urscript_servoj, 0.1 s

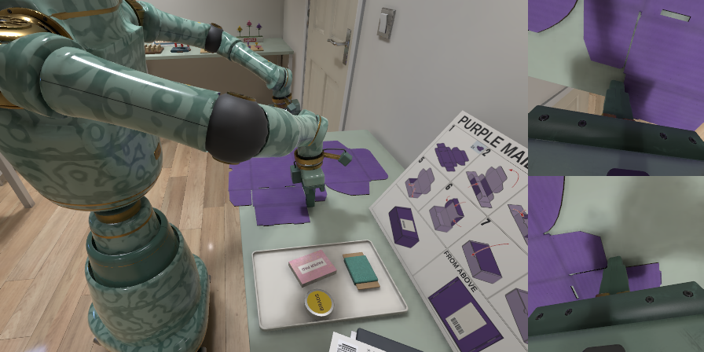R joints 86 21 -107 77 98 -76 84, 545 -115 13, 10 -1 -99, 0 -100 1, 0. L joints 77 45 -93 86 89 -74 -23, 549 272 14, 18 -1 -98, -98 1 -18, 0. Torso joints 309. Base. Camera 374 -680 505, 7 81 -58, 100 -9 -1
servoj([1.4998, 0.3581, -1.8628, 1.3426, 1.7179, -1.3345, 1.4583]) # right
rq_move(255) # right
servoj([1.3439, 0.7821, -1.6277, 1.4968, 1.5513, -1.2989, -0.4047]) # left
rq_move(255) # left
set_torso([0.309])
set_base([0.000, 0.000, 0.0000])

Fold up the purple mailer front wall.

servoj([1.5234, 0.3669, -1.8573, 1.3751, 1.7289, -1.3491, 1.4804]) # right
rq_move(162) # right
servoj([1.3662, 0.8037, -1.6251, 1.5345, 1.5607, -1.3283, -0.3835]) # left
rq_move(162) # left
set_base([0.000, 0.000, 0.0010])
